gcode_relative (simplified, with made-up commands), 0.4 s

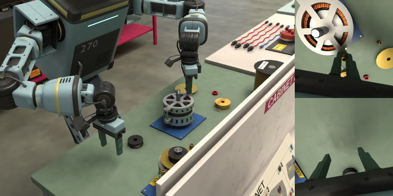R 496 -318 62, 0 0 -100, -100 -1 0, 68. L 542 84 123, 0 0 -100, -69 72 0, 12. Base. Camera 1195 -890 784, -58 64 -51, 76 65 -5

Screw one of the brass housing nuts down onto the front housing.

T2 G91 G1 X0.3 Y-0.4 Z0.0 A0.7 B0.2 C-46.0 S0.0
